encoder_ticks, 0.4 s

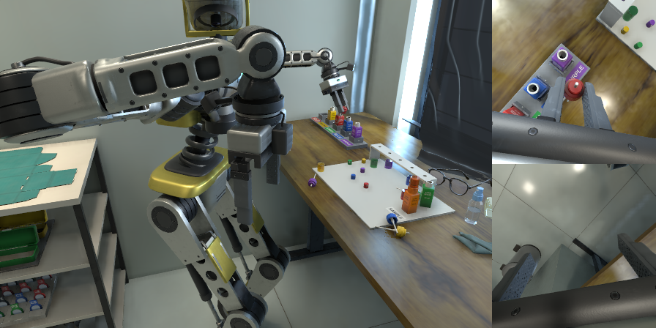R joints 33 102 -15 128 -71 98 -146, 282 -370 287, 0 0 -100, 0 100 0, 110. L joints 114 124 -112 101 -81 71 -50, 272 555 142, 45 -22 -86, -42 -91 1, 24. Torso joints 387. Base. Camera 451 -810 569, -36 82 -44, 92 38 -3
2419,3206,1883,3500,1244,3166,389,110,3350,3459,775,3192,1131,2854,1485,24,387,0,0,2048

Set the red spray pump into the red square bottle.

2419,3207,1879,3501,1243,3163,389,110,3454,3503,808,2957,1243,2857,1329,1,388,0,0,2048
